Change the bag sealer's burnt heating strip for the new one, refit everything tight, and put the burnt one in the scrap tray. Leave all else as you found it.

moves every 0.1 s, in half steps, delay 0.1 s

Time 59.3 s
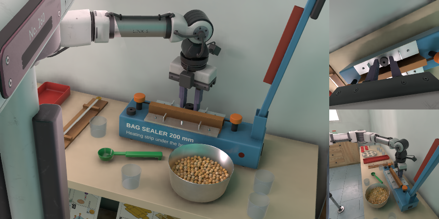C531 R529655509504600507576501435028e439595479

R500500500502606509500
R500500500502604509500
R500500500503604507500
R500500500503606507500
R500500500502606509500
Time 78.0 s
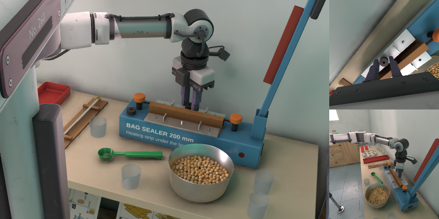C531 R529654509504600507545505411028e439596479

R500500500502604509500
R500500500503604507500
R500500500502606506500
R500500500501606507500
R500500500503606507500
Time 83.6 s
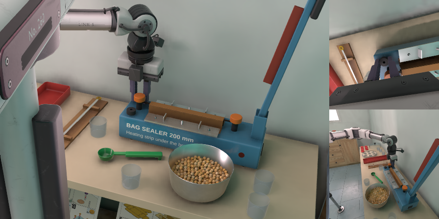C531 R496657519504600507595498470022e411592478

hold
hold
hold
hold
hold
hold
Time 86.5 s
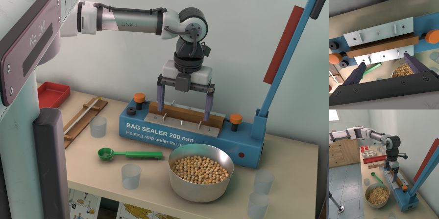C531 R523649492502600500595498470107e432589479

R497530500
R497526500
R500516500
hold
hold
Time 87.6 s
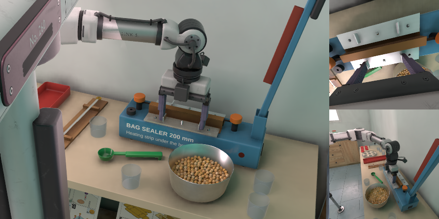C531 R523655492501600500595499469094e432592479

R500500500500500500490
R500500500500500500490
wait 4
R500490500
R502482499e500486500
R502472499e499480498
R500468500e502478499
R497460505
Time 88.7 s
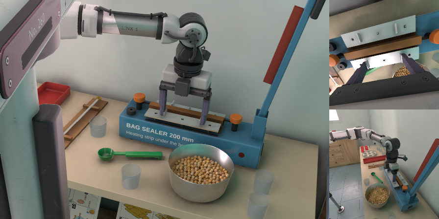C531 R523650492501600500595499469094e432589479

R494452515
R486464530
R475480549
R464496573e483500501
R456506592e483504501
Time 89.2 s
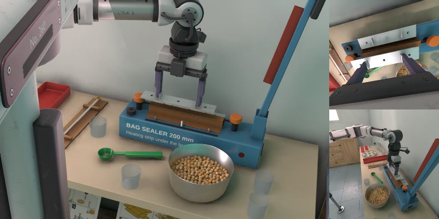C531 R519643500501600500595499469094e430586479

R451510602e484506500
R451514599500500500500e496510501
R460522581e500512500
R471534560
R482552535
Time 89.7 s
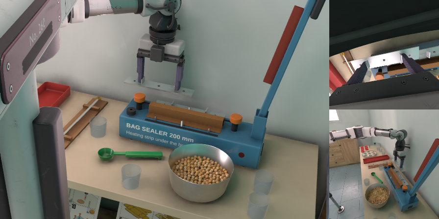C531 R506648526501600499595499469094e428589479

R491570518
R498582507
R498582501e504540499
R500566500e503530497
R500548500e500518497
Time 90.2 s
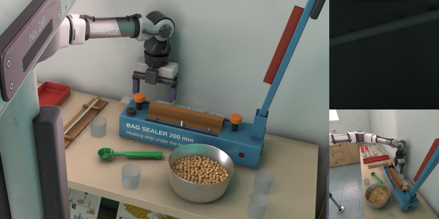C531 R505668529501600500595499469094e429599479

R502532499
R500520500
R500510500
hold
hold
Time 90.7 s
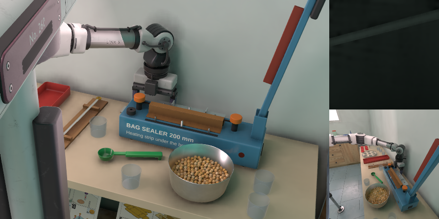C531 R505674529501600500595499469094e430602479

R500500500500500500513
hold
hold
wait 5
R500488500
R500472500
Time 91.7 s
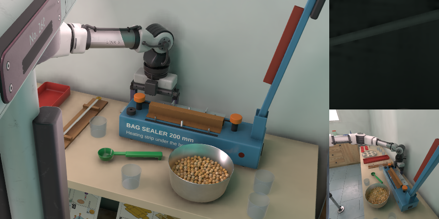C531 R505674528501600500595499469107e430601479

R498446501
R499428498
R502422496e493456501
R508426494
R522442482
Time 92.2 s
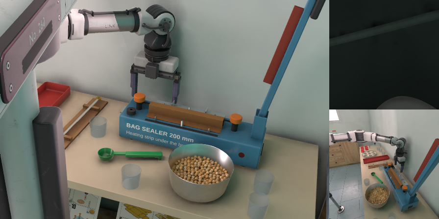C531 R505657528501600500595499469107e428592479

R540458467
R561464451
R575466439e543476496
R575470439
R562478450
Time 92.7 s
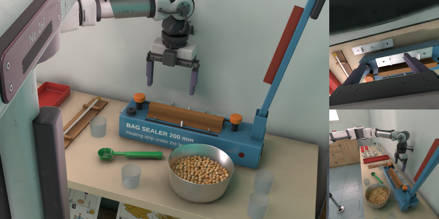C531 R520645516501600500595499469107e438587479

R543498465
R526516479
R512528490
R503528497
R500518500
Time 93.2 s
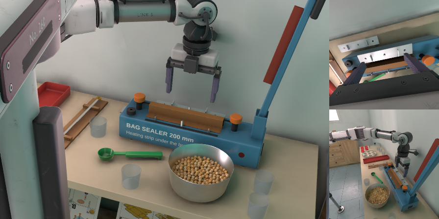C531 R528647509501600500595499469107e442589478

hold
hold
hold
hold
R500514500
R499528498500500497500
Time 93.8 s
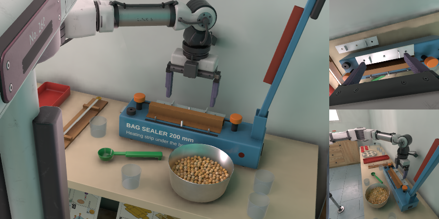C531 R528650509501600500595499469107e442590478

R500532500e493510501
R500528500500500500500
R500516500
hold
hold
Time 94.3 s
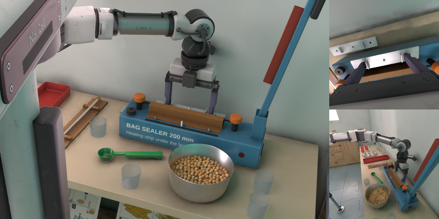C531 R528656509502600500595498469107e442592478

R500500500500500500460
R500500500500500500460
R500500500500500500460
R500500500500500500460
R500500500500500500490
R500500500500500500490
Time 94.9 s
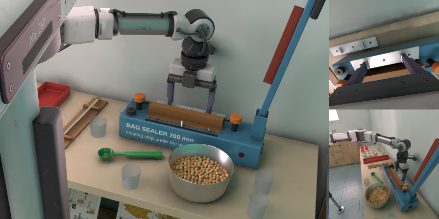C531 R528656509502600500595498469094e442593478

R500500500500500500490
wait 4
R500492500
R500484500
R500474500
R503470500
R507470499
R517474502
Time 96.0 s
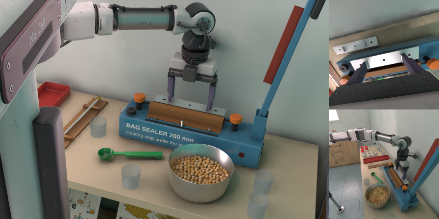C531 R529650509502600500595498469094e443590478

R533484506
R553496511
R573506513e586502476
R584512514e606504465
R573518513
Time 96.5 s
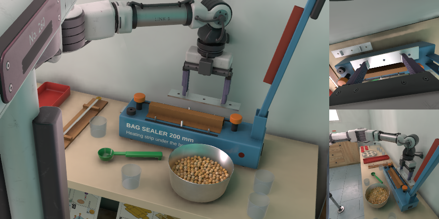C531 R542648511501600499595498469094e462590473

R553526508
R529542507
R514558504
R504572502
R500574500
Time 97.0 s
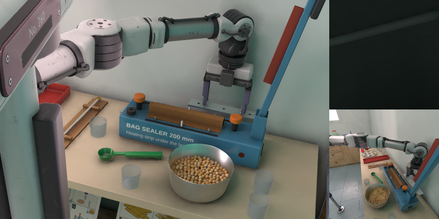C531 R552660513501600499595498469094e474598467

R500560500
R502542499
R500528500
R498520501
R500510500
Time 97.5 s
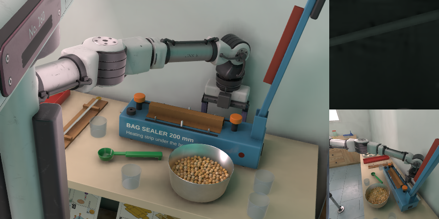C531 R552673513501600499595498469094e475604465

hold
hold
hold
R500500500500500500513
hold
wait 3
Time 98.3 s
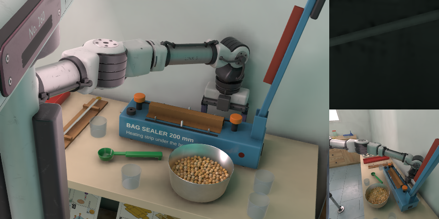C531 R552674513502600499595498469095e476604465

hold
hold
hold
R500486500
R498468501e492476509
R498444501
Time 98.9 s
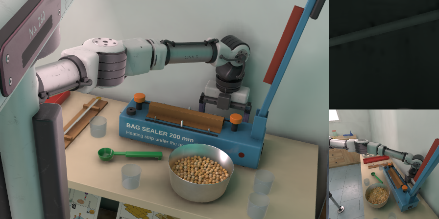C531 R552671513502600499595498469107e475602466

R498424501
R499420498500504500500
R492430496500512500460
R478446489500534500460
R465458482500558500460e441474529
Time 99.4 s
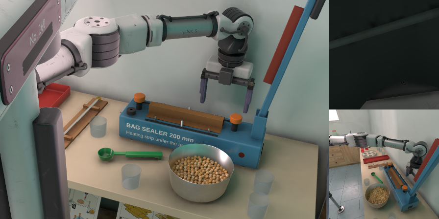C531 R551653512502600500593498462107e472594468

R451468478500580500500e428476532
R445474473500594503500e423482526
R440480471500600503500e424488523
R440478471498600501500e425486519
R443478471498598501460e429488514
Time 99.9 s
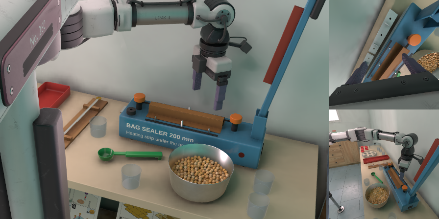C531 R535644505502600500526500403083e448587477

R447486473498590501460e439498511
R461500480498570501464e457502507
R474518487498548501500e473508504
R487528493498524501500
R495528497500508500500
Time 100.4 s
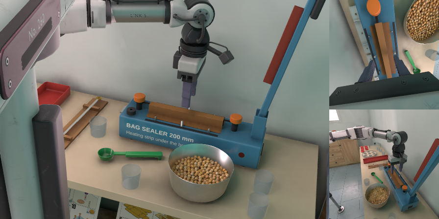C531 R526645500501600500470500405038e437588479

R499518498
hold
hold
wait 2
R500514500
R500526500
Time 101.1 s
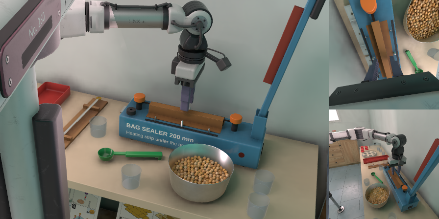C531 R525648500501600500469500405032e436589479

R500530500
R500526500
R500516500
hold
hold
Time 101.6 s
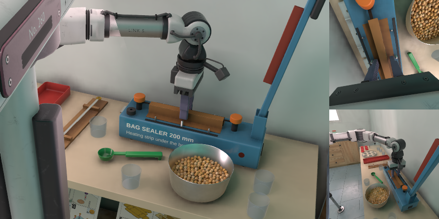C531 R525654500501600500469500405032e436593479

R502500499500500500468
hold
R500500500
hold
hold
hold
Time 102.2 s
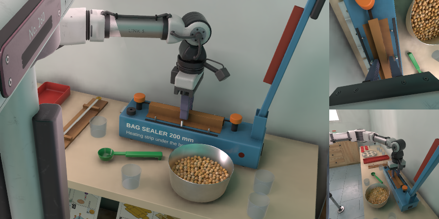C531 R525654500501600500469500405018e436593479

hold
hold
R500488500
R500476500
R500466500
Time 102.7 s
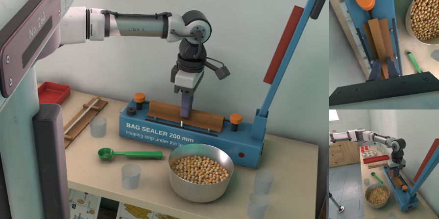C531 R526652500501600500469500405017e436592479

R499460498e503474500
R493456495e494470499
R484458490e482474500
R464474481
R444488469
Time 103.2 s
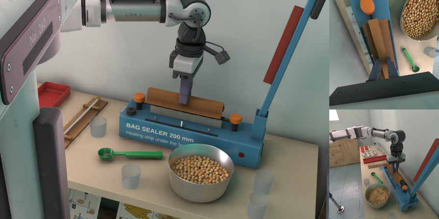C531 R521642498502600500469501405017e432586479

R421502453
R404510442e398502492
R393512438497500500500e389504484
R390512435e387502476
R390512435
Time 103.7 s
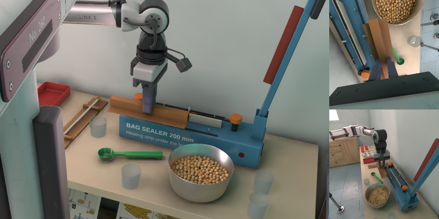C531 R495643483502600500469501405017e404587476

R390512435
R393512435e397504452
R398514438
R412514448
R432520460
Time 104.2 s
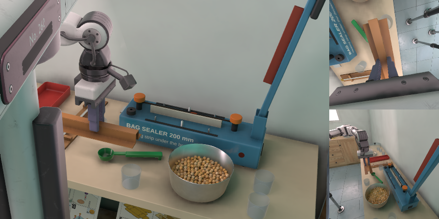C531 R468647467502600501469501405017e376589462

R456536474
R477556485498500501500
R491572495498500501500
R497580500e503534500
R500570500e504524502
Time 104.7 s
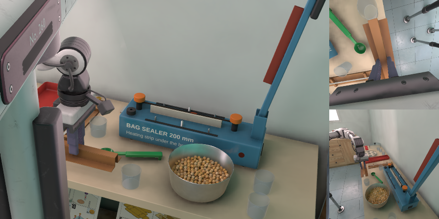C531 R461663463501600499469500405017e370597458

R499552498e502524499
R499536498e502518499
R500524500e503512500
R500512500
hold
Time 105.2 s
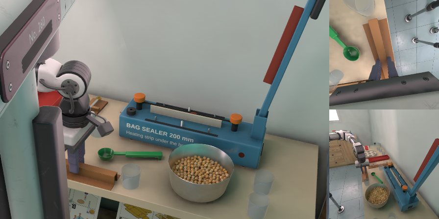C531 R461671463502600500469501405017e371601458

hold
R500504500498500501510
R500504500498500501509
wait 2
R500500500500500500500
hold
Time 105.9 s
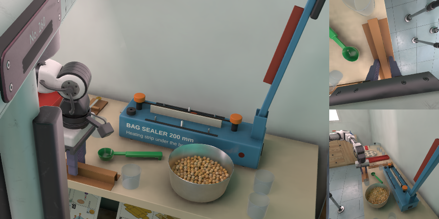C531 R461672463501600500469500405026e371601458

hold
hold
R501486502
R501470502
R500446500
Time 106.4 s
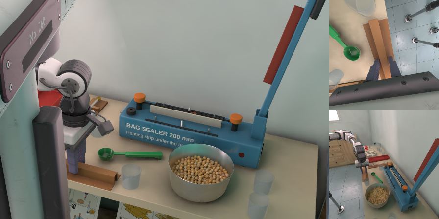C531 R461670463501600500469500405026e371601458

R498428501
R502426506500496500500
R509436511500488500514
R520454528500474500500
R532468546500456500500e537478527
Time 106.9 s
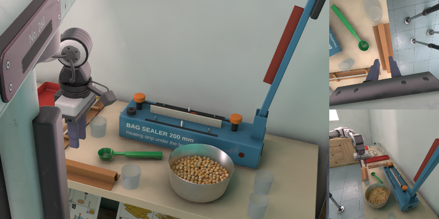C531 R463652466501600500479500402033e372592460

R548472569500436500500e553476537
R559470586500420500500e568478543
R567470595500410500500e577482543
R569468598500408500500e576478539
R568470597500408500500e580478535
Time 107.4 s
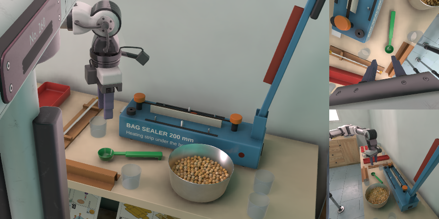C531 R480643489501600499551498414040e390586471

R567470595503410500500e582482531
R558476581503422500500e573482523
R546484566502438499500
R531502547502456499500
R518520529503472500500
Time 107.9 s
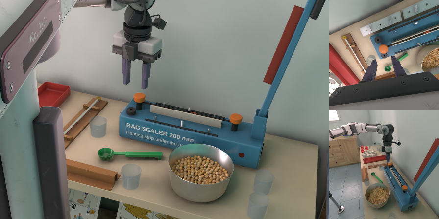C531 R494638508502600499593498464040e408583477

R509530514501486502500
R504528505
R501518502
hold
hold
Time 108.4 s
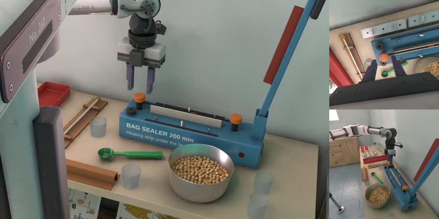C531 R495644510501600500595499470040e410586477

hold
hold
R498512501502502499500
R498524501
R500530500e497508500
R500526500
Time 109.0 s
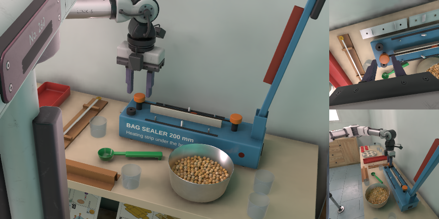C531 R495648510502600500595499469040e409588477

R502514499
hold
hold
R500500500500500500460
hold
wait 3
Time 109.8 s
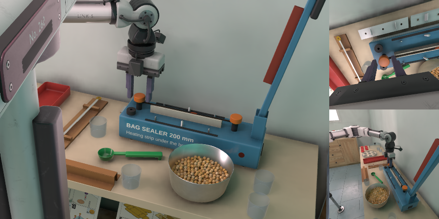C531 R495650510502600500595498469032e410588477

hold
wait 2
R498494501
R498490501
R500482500
R500484500
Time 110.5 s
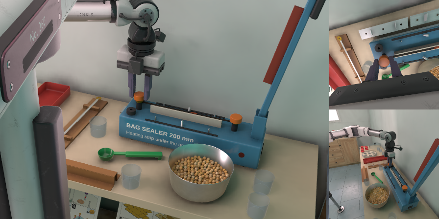C531 R495648510502600500595498469029e409588477

R500486500
R500488500
R500492500
hold
hold
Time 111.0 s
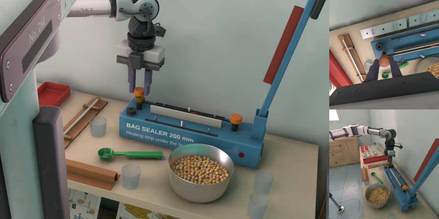C531 R495645510502600500595499469029e409586477

R511500494
R524500485
R544500472
R564500461e543494506
R570502456e558494507
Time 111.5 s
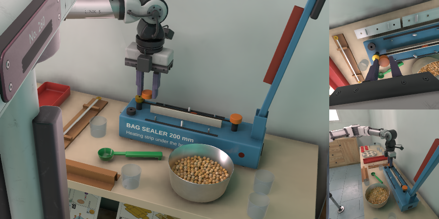C531 R504645505502600500595499469029e416586478

R565504460e553502506
R549514471e535508502
R529526482e523514502
R514530491e511512501
R503528497e500512500
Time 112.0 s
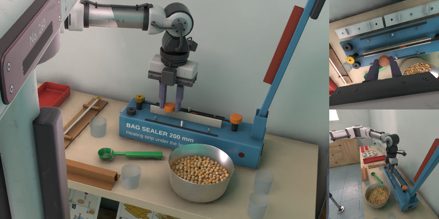C531 R515650498502600500595499469029e426588479

R500528500
R500524500
R500522500
R500520500
R500512500
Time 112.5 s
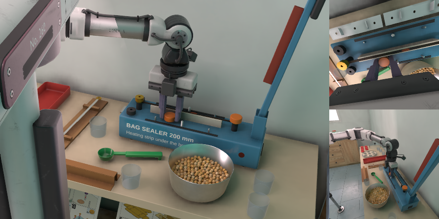C531 R515656497502600500595498469029e426591479

hold
hold
R500502500500500500510
R500502500500500500509
hold
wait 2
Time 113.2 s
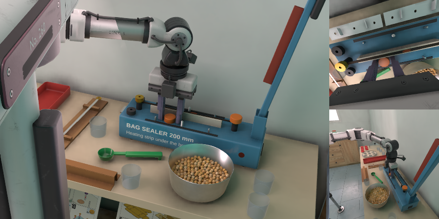C531 R515657498502600500595498469038e426592479

hold
R500500500
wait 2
R500488500
R500474500
R496464501500508500500
R493460503500522500495
